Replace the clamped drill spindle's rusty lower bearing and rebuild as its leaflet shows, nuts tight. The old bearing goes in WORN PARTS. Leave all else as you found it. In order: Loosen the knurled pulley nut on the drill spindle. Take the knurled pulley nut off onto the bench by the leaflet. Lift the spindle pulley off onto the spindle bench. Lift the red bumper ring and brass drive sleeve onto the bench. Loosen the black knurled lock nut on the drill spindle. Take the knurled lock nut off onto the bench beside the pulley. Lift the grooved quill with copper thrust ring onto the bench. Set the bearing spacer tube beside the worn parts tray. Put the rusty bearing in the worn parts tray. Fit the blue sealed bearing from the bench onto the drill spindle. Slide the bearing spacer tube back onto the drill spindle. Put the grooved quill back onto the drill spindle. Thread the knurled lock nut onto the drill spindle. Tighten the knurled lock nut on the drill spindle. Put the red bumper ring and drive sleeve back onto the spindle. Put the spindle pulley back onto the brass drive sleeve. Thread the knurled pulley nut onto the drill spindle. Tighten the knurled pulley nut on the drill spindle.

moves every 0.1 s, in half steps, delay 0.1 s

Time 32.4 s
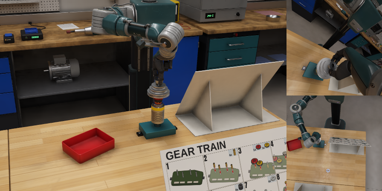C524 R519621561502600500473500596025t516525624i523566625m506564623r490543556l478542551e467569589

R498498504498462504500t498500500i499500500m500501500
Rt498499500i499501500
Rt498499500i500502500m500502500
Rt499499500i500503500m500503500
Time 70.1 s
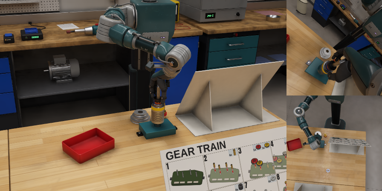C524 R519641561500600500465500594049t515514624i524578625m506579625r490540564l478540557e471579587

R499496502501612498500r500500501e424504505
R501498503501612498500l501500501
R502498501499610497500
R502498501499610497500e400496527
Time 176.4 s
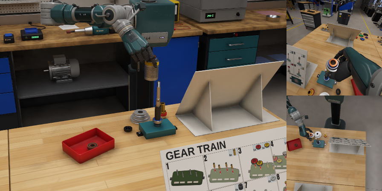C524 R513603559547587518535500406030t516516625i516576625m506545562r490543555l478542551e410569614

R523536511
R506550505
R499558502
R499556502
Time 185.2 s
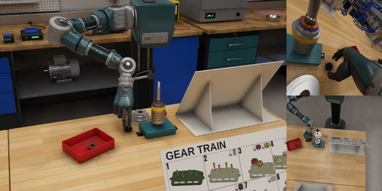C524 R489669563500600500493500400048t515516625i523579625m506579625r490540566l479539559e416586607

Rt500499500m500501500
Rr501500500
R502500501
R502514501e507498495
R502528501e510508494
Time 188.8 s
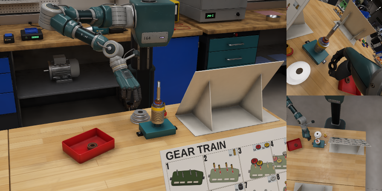C524 R493646563499600500567501425029t515523624i524567625m506568625r490542556l478542551e407572617

R513456502500436500500e502510496
R512456503502436501500
R514450503502426501500
R518442504500414500500
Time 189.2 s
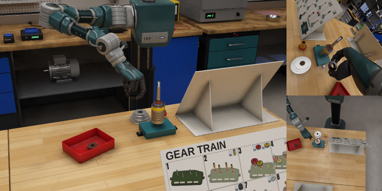C524 R495637562499600500593501464029t515523624i524567625m506568625r490542556l478542551e408572616

R522436504500406500500
R524438505502402501500e571488441
R528442502502400501500e586484437
R534448503502398501500e599486439
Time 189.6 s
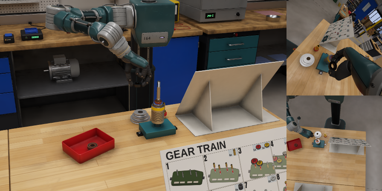C524 R499624562500600500595500531029t515523624i524567625m506568625r490542556l478542551e418572606

R543460503501398503500e613490441
R552470503500400504500e626490448
R559482502500404504500e632492457
R564494502501410503500e635500465
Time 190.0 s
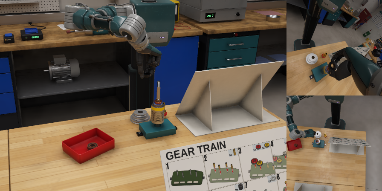C524 R508614561501600500547500588029t515523624i524567625m506568625r490542556l478542551e442568594

R555506502501428503500e610504480
R535518501498456504500
R514520503498478504500
hold
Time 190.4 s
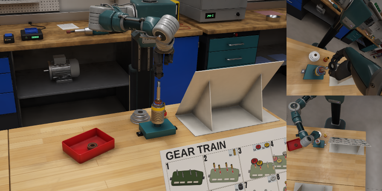C524 R519615561500600500497500600029t515523624i524567625m506568625r490542556l478542551e463569589

R503502504
hold
hold
hold
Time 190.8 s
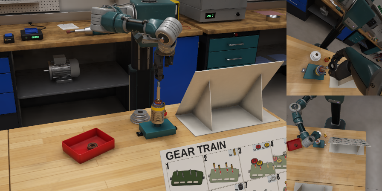C524 R519617561500600500493500600029t515523624i524567625m506568625r490542556l478542551e465569589

R500508504
R498516504
R498518504
R501518503
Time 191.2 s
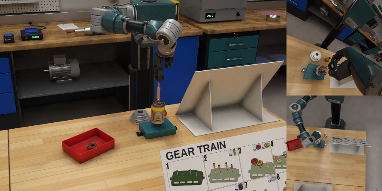C524 R519619561500600500493500600029t515523624i524567625m506568625r490542556l478542551e464570588

R503524504
R503532504
R501544503e501520498
R501554503498500499500e502522496
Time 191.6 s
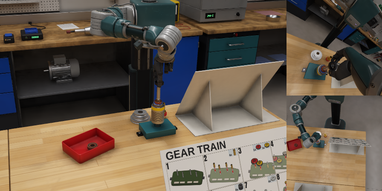C524 R519624561500600500493500600029t515523624i524567625m506568625r490542556l478542551e464574588

R500552504e499526497
R501544503e504524497
R501530503e503516499
R503520504e508512497
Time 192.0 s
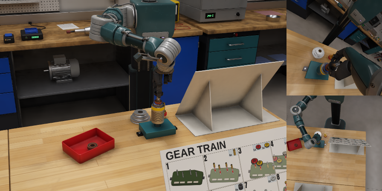C524 R519636561500600500493500600029t515523624i524567625m506568625r490542556l478542551e464578588

R503514504
R501512503
R501508503
R503504504
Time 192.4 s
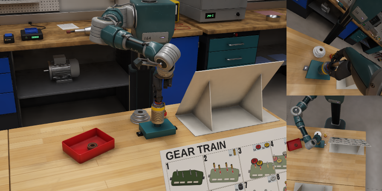C524 R519639561500600500493500600029t516523624i524567625m506567625r490542556l478542551e464580587

Rt500517496i498491498m501493498r500501500
hold
R503502504500506500500
R504504502500544500500
R502504501500584500500e433508510
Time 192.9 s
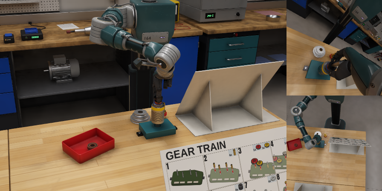C524 R519639561500600500495500600029t516523624i523567625m507567625r490543556l478542551e464580587

R502502501499604497500e413498514
R503502499499608497500
R503502499499608497500e404494529
R503502499500608500500
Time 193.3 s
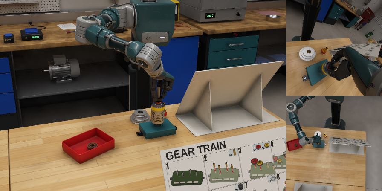C524 R519639561500600500561500579029t515523624i523567625m507568625r490543556l478542551e447580591

R502502501500606500500
R502502501499602497500e431466537
R502502501497590496500
R502502501498578499500e475444524
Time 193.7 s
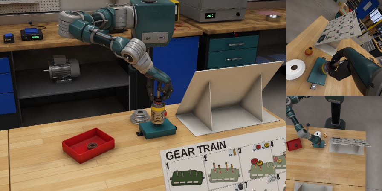C524 R519639561499600500599501513029t515523624i523567625m507567625r490543556l478542551e430575598

R500502500500570500500e496432518
R502500501498564499500
R501500503498558499500e511448510
R499502502500554500500e505484503
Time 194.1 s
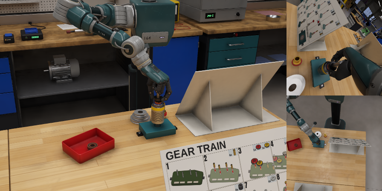C524 R519640561500600500592500460029t515523624i523567625m507567625r490543556l478542551e428561602

R501502503500556500500e497514496
R501502503500568500500e494544488
R501500503500580500500e503564479
R499500502500592500500
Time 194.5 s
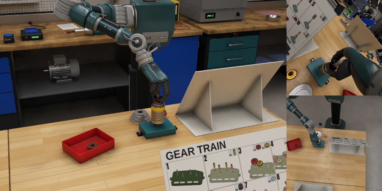C524 R519640561500600500566500425029t514523624i523567625m507568625r490543556l478542551e428563602

R499500502500600500500
R501500503500606500500
R501500503500608500500e593502465
R501502503500608500500t504517496m499492497e601492471
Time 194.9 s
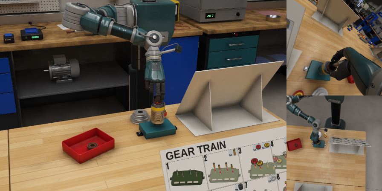C524 R519640561501600500499500400029t514523624i523567625m507568625r490543556l478542551e439569595

R503502504500608500500
R502502505502606501500e588502483
R502502505504606502500e590480493
R502502505502606501500e589466501
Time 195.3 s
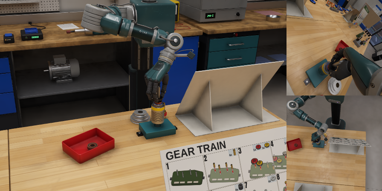C524 R519640561501600499427500432029t514523624i523567625m506567625r490543556l478542551e459568590

R502502505503608499500e576476504
R503502504503590499500t502510498i499495499m500496499
R503502504503550499500t500501500i500499500m500499500
R503502504501518498500t500499500i500501500m500501500
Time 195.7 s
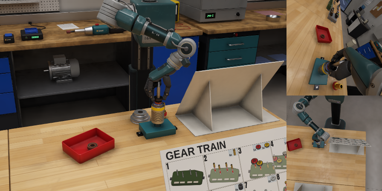C524 R519640561499600499400499501029t515523624i523567626m506568625r490543556l478542551e474564590

Rt500498500i500501500m500501500
R505502504t501498500i500502500m500502500
Rt500497500i500503500m500502500
Rt500493500i500510500m500508500r500499502l500499501
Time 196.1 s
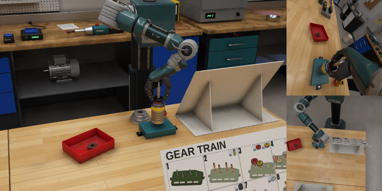C524 R519640561500600500400500508034t514521625i524569626m506570625r490543556l478542551e474565590

Rt500494500i500512499m500509500r500500504l500498505
Ri500507500m500507500r500499505l500499504
Rr500499503l501498504
R501498503500496500500i500499500r500497504l501499504e505492503
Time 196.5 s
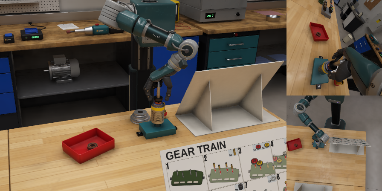C524 R519640561500600500400500508050t515515625i524580625m506579625r490543560l478540554e474565589

R501498503500460500500i500499500l501499504e497472507
R501498503499416502500r500498503
R500498504499394502500t500501500r500500502e457464510
R500498504499390502500
